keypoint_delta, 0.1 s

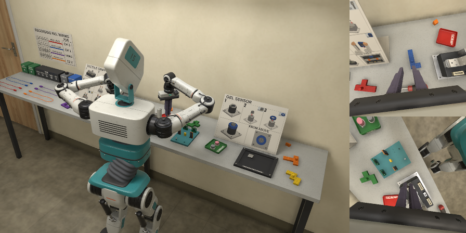R -27 1010 1728, -4 100 2, -92 -3 -39, 8. L -356 1030 1900, 21 90 38, 88 0 -48, 30. Base. Camera 1178, 1 51 86, 100 -2 0

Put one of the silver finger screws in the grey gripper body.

R481518514491500501506501504 L500500500500500500500500500
